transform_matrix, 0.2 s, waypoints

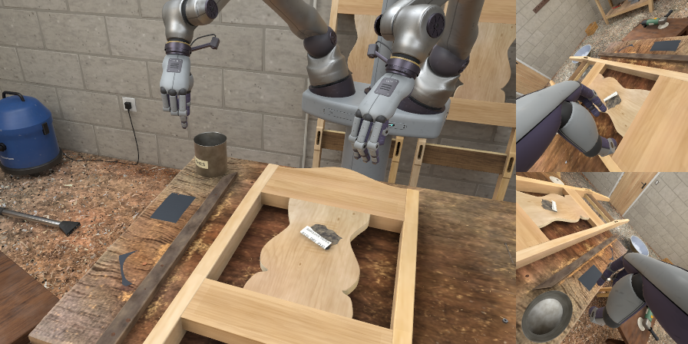R 652 -328 907, -8 -7 -99, 91 41 -11, 20, tips 17 22 136, 25 82 138, 5 35 96, -11 30 86. L 637 150 936, -11 5 -99, -96 27 12, 55, tips 17 -15 137, 26 -86 138, 5 -87 138, -15 -87 134. Camera 1432 315 1335, -75 -41 -51, -48 88 1
right matrix: -0.411 0.908 -0.085 0.652 0.911 0.406 -0.070 -0.328 -0.029 -0.106 -0.994 0.907; gripper: 0.020; thumb: 0.017 0.022 0.136; index: 0.025 0.082 0.138; middle: 0.005 0.035 0.096; ring: -0.011 0.030 0.086
left matrix: -0.270 -0.957 -0.106 0.637 -0.963 0.266 0.048 0.150 -0.017 0.115 -0.993 0.936; gripper: 0.055; thumb: 0.017 -0.015 0.137; index: 0.026 -0.086 0.138; middle: 0.005 -0.087 0.138; ring: -0.015 -0.087 0.134

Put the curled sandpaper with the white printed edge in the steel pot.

right matrix: -0.539 0.842 -0.010 0.680 0.841 0.537 -0.063 -0.327 -0.048 -0.042 -0.998 0.873; gripper: 0.024; thumb: 0.016 0.016 0.136; index: 0.025 0.087 0.138; middle: 0.005 0.036 0.098; ring: -0.011 0.030 0.088
left matrix: -0.303 -0.948 -0.095 0.674 -0.953 0.301 0.037 0.142 -0.007 0.102 -0.995 0.912; gripper: 0.040; thumb: 0.017 -0.028 0.135; index: 0.025 -0.078 0.137; middle: 0.005 -0.082 0.137; ring: -0.015 -0.086 0.134
